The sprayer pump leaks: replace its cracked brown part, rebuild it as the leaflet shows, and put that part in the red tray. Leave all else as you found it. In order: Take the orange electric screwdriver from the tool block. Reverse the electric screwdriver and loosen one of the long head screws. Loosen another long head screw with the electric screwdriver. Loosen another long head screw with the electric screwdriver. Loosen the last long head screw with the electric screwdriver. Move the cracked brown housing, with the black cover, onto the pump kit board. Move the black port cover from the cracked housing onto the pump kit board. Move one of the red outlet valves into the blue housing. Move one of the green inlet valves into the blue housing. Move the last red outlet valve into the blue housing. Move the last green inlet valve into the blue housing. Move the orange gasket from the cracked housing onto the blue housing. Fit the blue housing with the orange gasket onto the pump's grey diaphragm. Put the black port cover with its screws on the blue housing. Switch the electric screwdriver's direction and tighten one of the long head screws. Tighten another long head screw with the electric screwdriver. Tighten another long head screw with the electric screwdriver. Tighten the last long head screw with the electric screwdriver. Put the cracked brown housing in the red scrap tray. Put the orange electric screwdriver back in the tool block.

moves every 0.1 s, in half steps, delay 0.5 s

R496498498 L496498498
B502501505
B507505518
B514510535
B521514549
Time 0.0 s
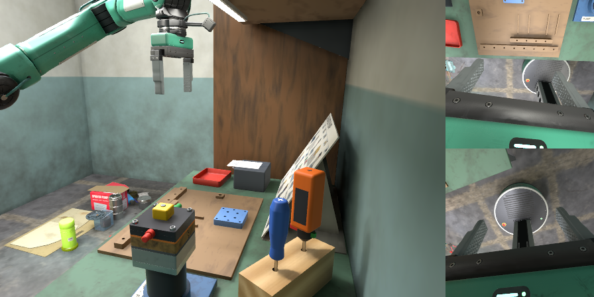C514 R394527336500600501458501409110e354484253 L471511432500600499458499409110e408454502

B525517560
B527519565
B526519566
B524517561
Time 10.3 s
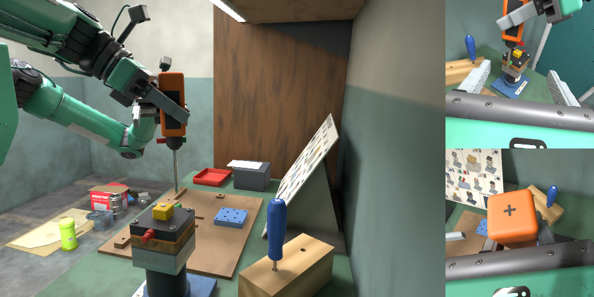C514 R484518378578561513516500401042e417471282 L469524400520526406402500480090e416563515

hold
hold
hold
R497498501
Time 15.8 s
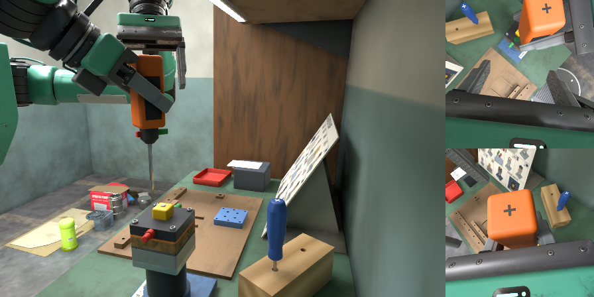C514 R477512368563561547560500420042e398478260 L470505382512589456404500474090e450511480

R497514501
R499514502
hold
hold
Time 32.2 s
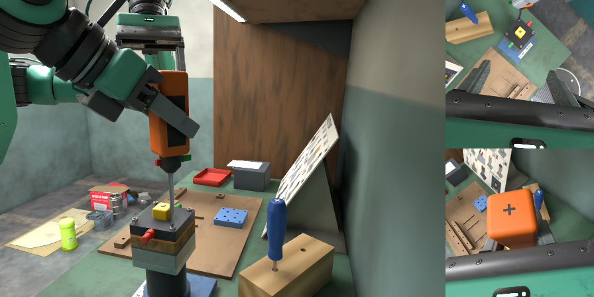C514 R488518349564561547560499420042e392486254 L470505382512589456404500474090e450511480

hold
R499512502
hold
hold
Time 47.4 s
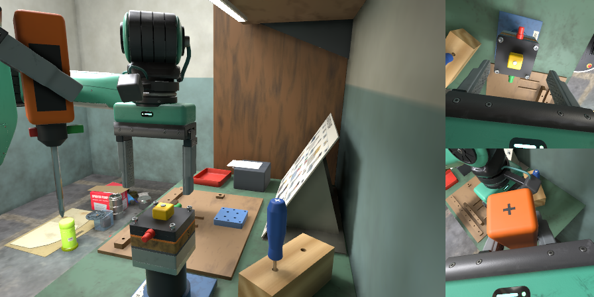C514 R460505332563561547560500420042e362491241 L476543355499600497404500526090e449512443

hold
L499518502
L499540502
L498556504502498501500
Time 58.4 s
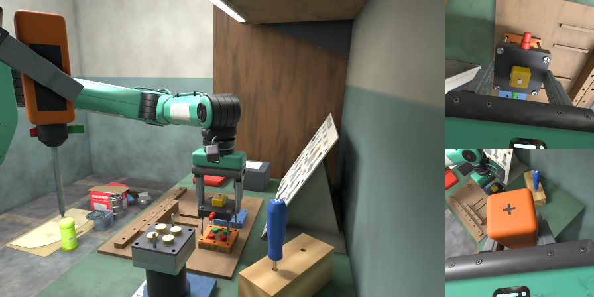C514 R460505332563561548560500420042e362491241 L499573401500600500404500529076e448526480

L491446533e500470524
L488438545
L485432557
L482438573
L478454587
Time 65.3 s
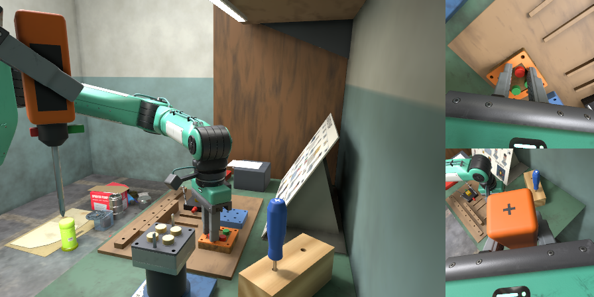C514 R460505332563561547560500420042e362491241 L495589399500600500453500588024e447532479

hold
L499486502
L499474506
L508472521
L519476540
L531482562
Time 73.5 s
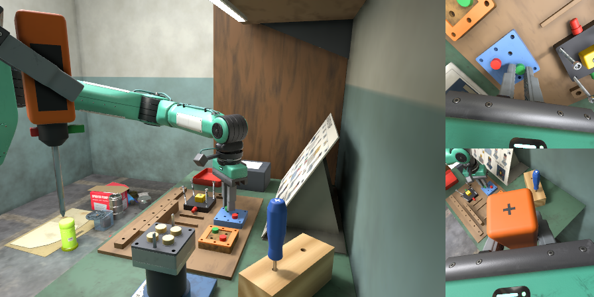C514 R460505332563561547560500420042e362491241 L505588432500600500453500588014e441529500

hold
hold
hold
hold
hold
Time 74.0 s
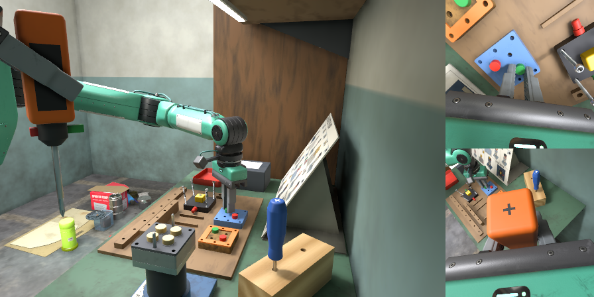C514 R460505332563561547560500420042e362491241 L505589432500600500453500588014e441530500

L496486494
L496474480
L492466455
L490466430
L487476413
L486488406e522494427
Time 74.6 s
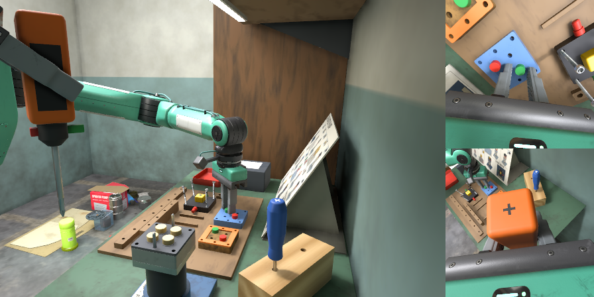C514 R460505332563561547560500420042e362491241 L505589432500600500453500588024e441530500

L487494408e521492424
L487496417
L489500438
L491500456
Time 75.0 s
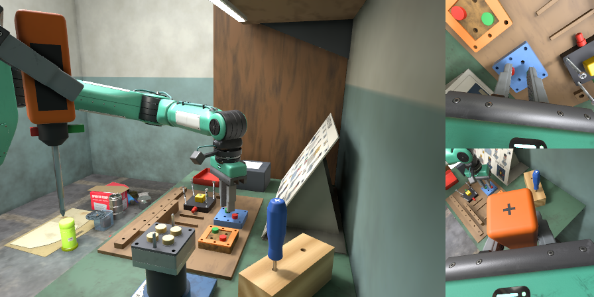C514 R460505332563561547560500420042e362491241 L504583423500600500453500588024e444528494

L496500480
L497498497
hold
hold
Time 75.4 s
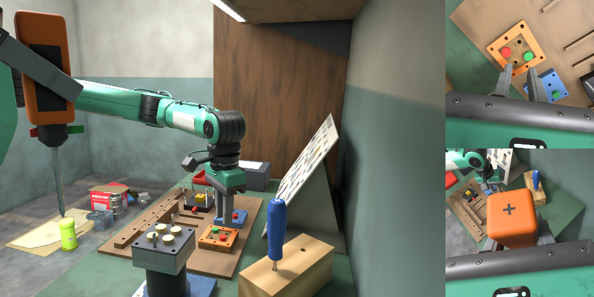C514 R460505332563561548560500420042e362491241 L502582403500600500453500588024e448527479

L497512501498502499500
L499526502
L498530504
L498526504
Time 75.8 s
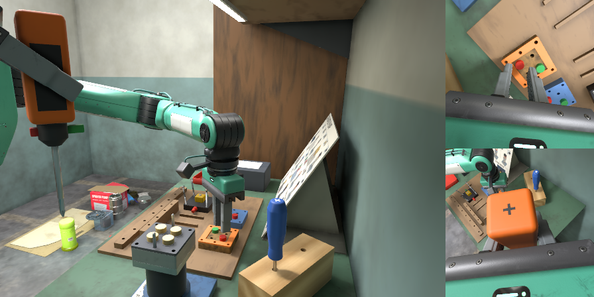C514 R460505332563561548560500420042e362491241 L501582397500600500453500588024e448528474

L497516503
L497504501500500500500
hold
L499496502500500500476
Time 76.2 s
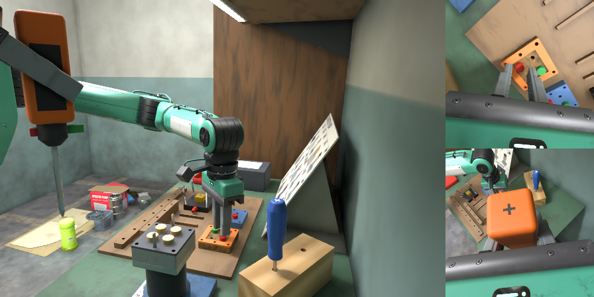C514 R460505332563561548560500420042e362491241 L501585397500600500454500589024e448529474

L498496504
hold
hold
hold
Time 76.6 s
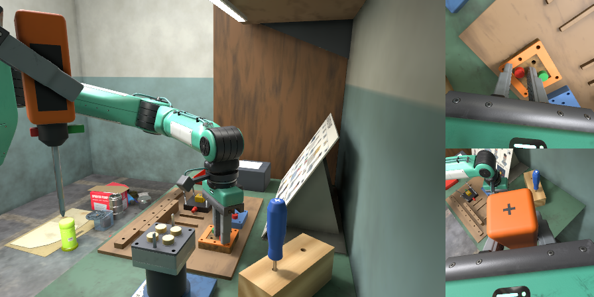C514 R460505332563561547560500420042e362491241 L501589397500600500454500589024e448531474

hold
L498486504
L499476506
L498472523
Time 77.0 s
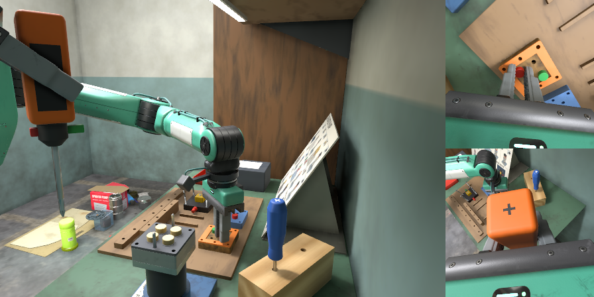C514 R460505332563561547560500420042e362491241 L501589397500600500454500589014e448531474

L499478546
L501482571
L503486585
L501492589e486490564
L502498582500498500500
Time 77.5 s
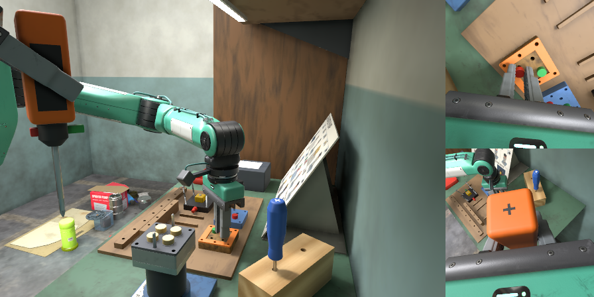C514 R460505332563561548560500420042e362491241 L501586398500600500454500589014e448530475

L501500564
L500500544
L498500523
hold
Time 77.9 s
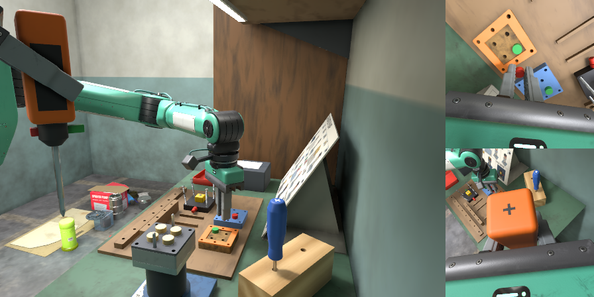C514 R460505332563561548560500420042e362491241 L502582413500600499454501589014e446529486

hold
hold
L497510501
L497522501
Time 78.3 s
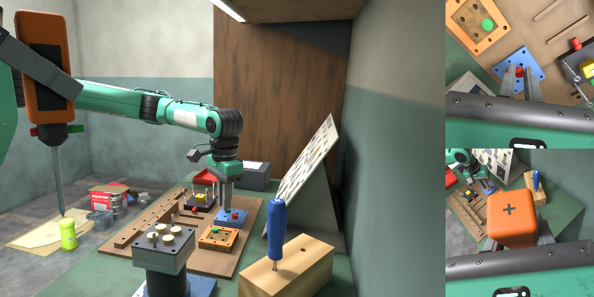C514 R460505332563561547560500420042e362491241 L502583425500600499453501588014e443528497

L497522501
L497514501
L497512501
L497512501
hold
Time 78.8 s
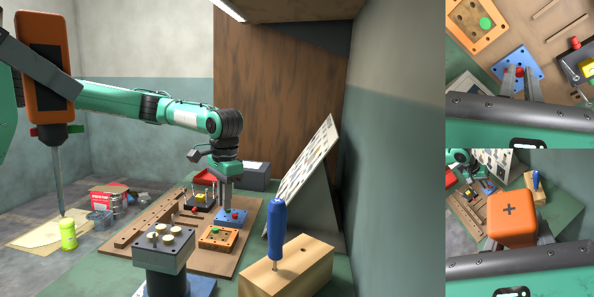C514 R460505332563561548560500420042e362491241 L502584425500600500453500588014e442528498

hold
hold
hold
L497500501499500502510
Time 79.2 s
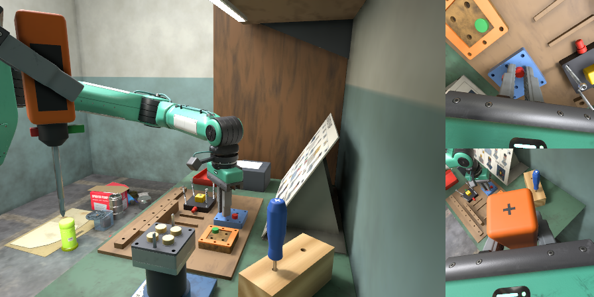C514 R460505332563561548560500420042e362491241 L502588425500600500453500588014e442530497

hold
L499500502500500500500
hold
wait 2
L496484498
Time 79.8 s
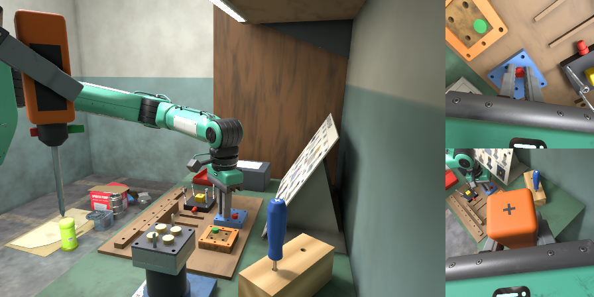C514 R460505332563561547560500420042e362491241 L502589425500600500453500588022e442531497

L494472489
L490464469
L486466448
L483476435
L482490434500502500500
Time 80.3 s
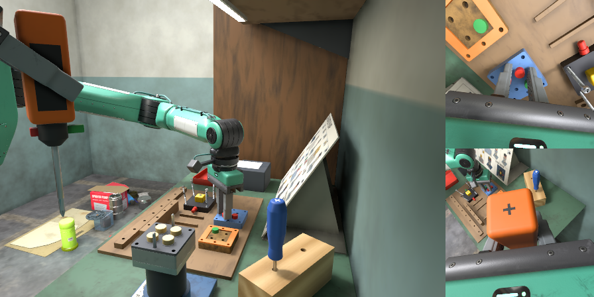C514 R460505332563561547560500420042e362491241 L502589425500600500453500588024e442531497

L486498448e513496457
L489500466
L493500486
hold
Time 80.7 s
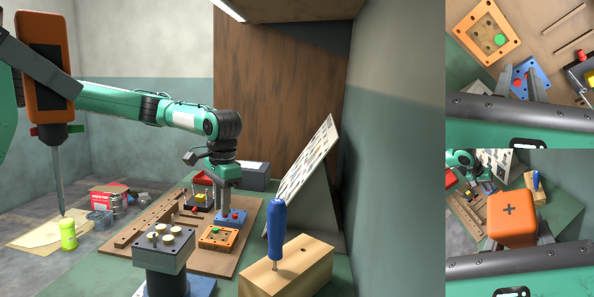C514 R460505332563561547560500420042e362491241 L500582416500600500453500588024e444529493

L499498502
hold
L497500501
L497512501
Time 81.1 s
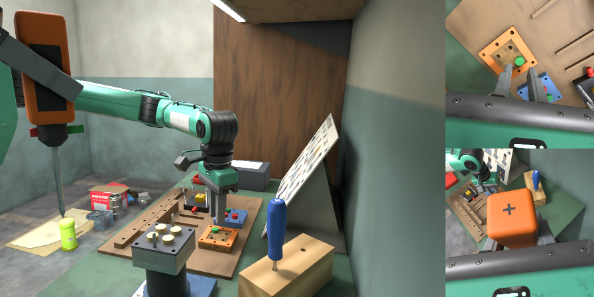C514 R460505332563561548560500420042e362491241 L498582406500600500454500589024e446528485

L498524504501498498500
L498528504
L497524501
L497514501
hold
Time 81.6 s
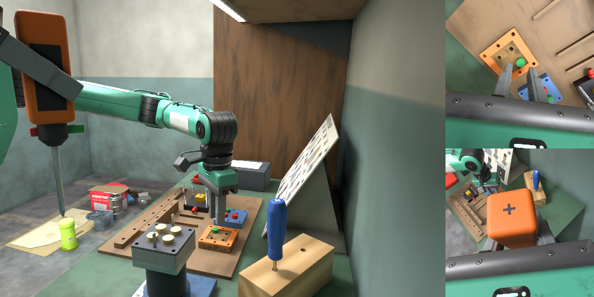C514 R460505332563561548560500420042e362491241 L498583406500600500454500589024e447528484

hold
L499498502500500500476
hold
hold
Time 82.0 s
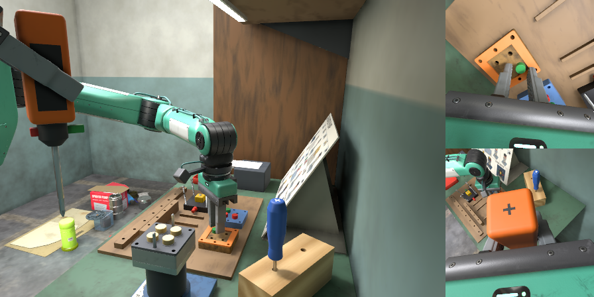C514 R460505332563561547560500420042e362491241 L498588406500600500453500588024e446531484

L497498503
hold
hold
hold
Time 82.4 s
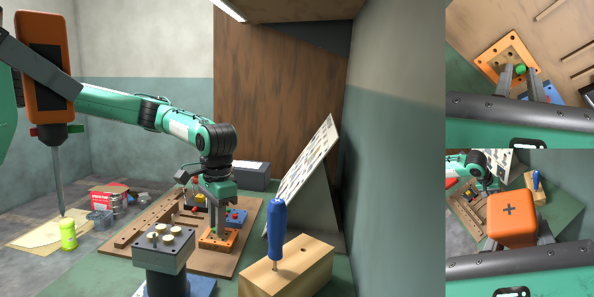C514 R460505332563561547560500420042e362491241 L498589406500600500453500588015e446532484

L499486502
L502476505
L508472521
L519478540
L530482560
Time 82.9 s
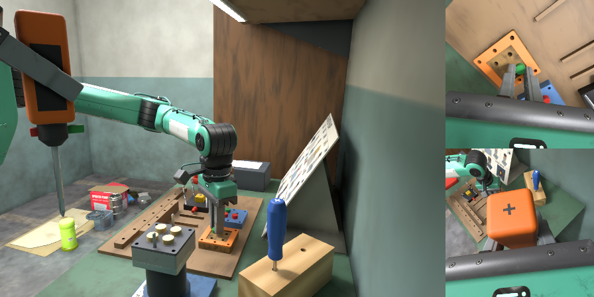C514 R460505332563561547560500420042e362491241 L498589406500600500453500588014e446532484

L538488575
L539492577
L537498572500498500500
L530500555
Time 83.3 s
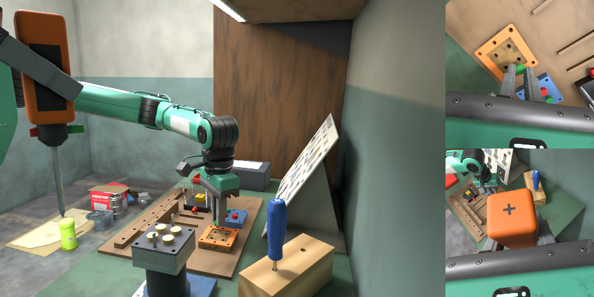C514 R460505332563561548560500420042e362491241 L499584409500600500453500588014e446530485

L518500537e498492508
L507498519
L501498507
hold
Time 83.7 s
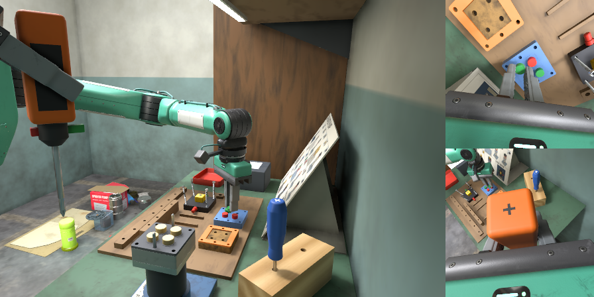C514 R460505332563561547560500420042e362491241 L508582424500600500453500588014e445528492

hold
L498510504
L498522504
L498522504
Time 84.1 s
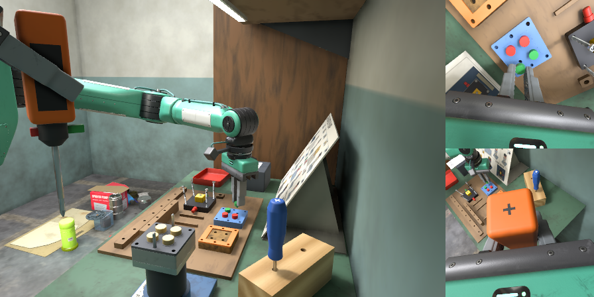C514 R460505332563561547560500420042e362491241 L512583430500600500452500588014e444527495

L497514501
L497512501
L497510501
L497506501
hold
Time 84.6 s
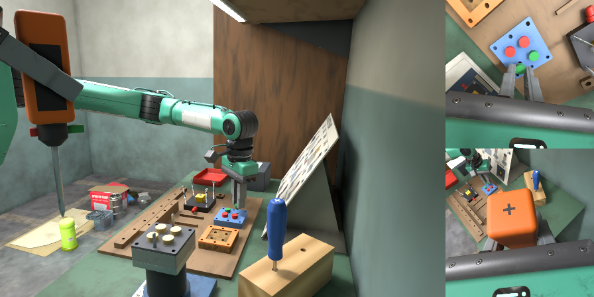C514 R460505332563561547560500420042e362492241 L512585430500600500452500588014e444528495

hold
L499500502500500500510
hold
hold
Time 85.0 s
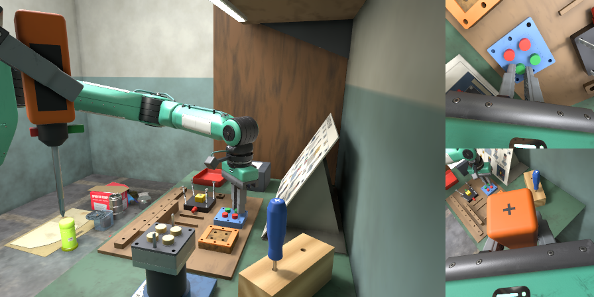C514 R460505332563561547560500420042e362492241 L512589430500600500452500588014e443529494

hold
hold
L497498503
hold
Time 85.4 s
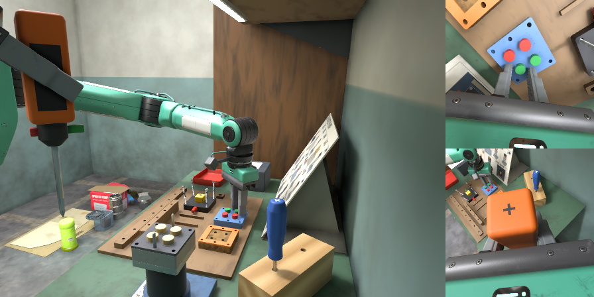C514 R460505332563561547560500420042e362492241 L512589430500600500452500588024e443530494

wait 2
L495484496500498500500
L491472485500492500540
L483466461498480499540
L471470443498468499540
L471478438500458500532
L473488444500452500500e509502465
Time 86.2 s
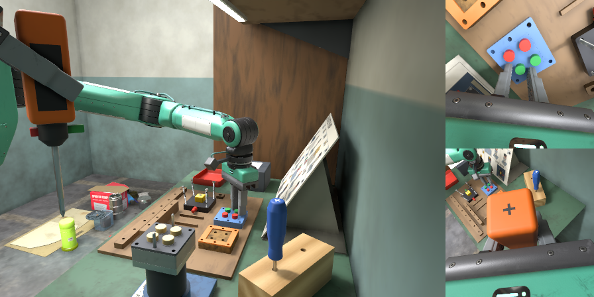C514 R460505332563561547560500420042e362492241 L512589430500600500452500588024e443530494

L474496446500452500500e510500463
L474498446500452500500
L475498449500454500500
L477498454498458499500
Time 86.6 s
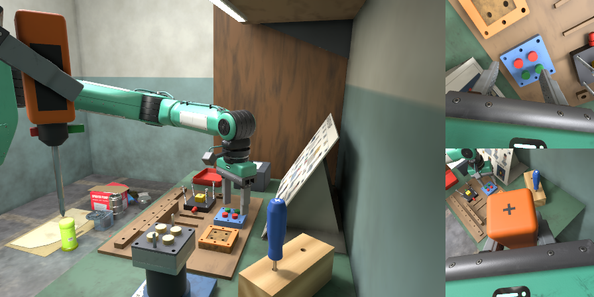C514 R460505332563561547560500420042e362492241 L508583423500600500440501580072e445528492

L483498466498466499500
L487498476500476500500
hold
L496498498
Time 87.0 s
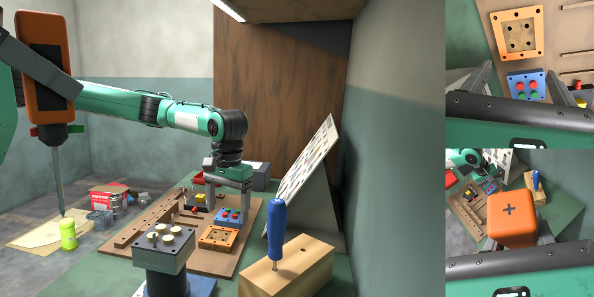C514 R460505332563561547560500420042e362491241 L503582410500600500416500554086e446529484

hold
hold
L497514503
L497530503
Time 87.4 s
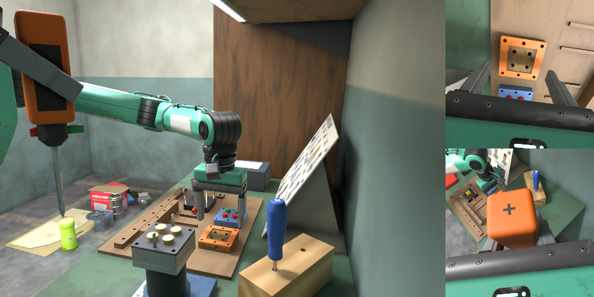C514 R460505332563561548560500420042e362491241 L500582402500600500405500530086e447530479

L498536504
L498530504
L497518503
hold
hold
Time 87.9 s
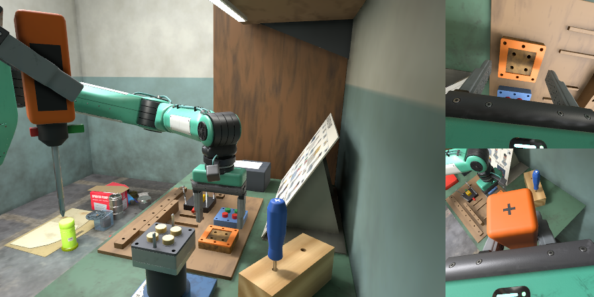C514 R460505332563561548560500420042e362491241 L499583401500600500404500529086e447531479

L497498501498498499460
L499498502498498499460
L498498504500500500460
L497498503500500500490
